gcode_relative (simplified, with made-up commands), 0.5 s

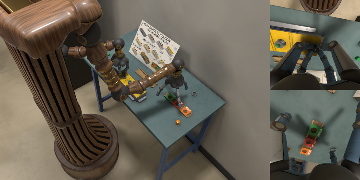R 558 -461 85, 0 1 -100, 89 -46 0, 195, tips 0 -110 179, 146 0 157, 0 109 179, -143 0 160. L 412 -51 76, 0 0 -100, -75 66 1, 23, tips 0 21 179, 17 -1 180, -1 -21 179, -24 2 180. Base. Camera -389 -1063 1458, 43 45 -78, 73 -68 1

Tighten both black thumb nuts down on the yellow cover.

T2 G91 G1 X0.2 Y0.0 Z0.2 A0.0 B0.1 C-25.4 S3.8
T2 M100 (thumb) 0.0 -19.1 -10.6
T2 M100 (index) -23.9 3.9 -15.3
T2 M100 (middle) 0.0 25.1 -16.5
T2 M100 (ring) 27.3 -6.4 -18.3
